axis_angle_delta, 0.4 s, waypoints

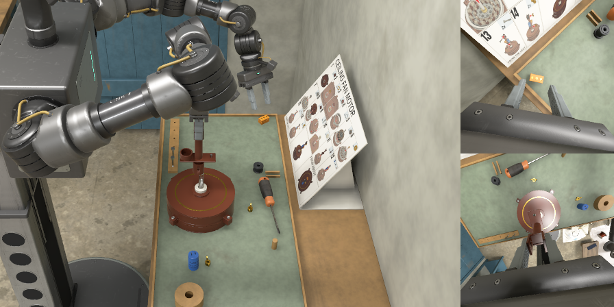R 399 -8 301, -1 0 -100, 0 -100 0, 31. L 605 386 78, 24 -37 -90, -83 -55 1, 46. Base. Camera 405 -1148 1294, 5 73 -69, 100 -4 4

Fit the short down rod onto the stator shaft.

right position: 0.3 -0.1 -0.2; rotation: 0.98 -0.20 0.09 0.7; gripper: 0.0
left position: 0.0 0.0 -0.1
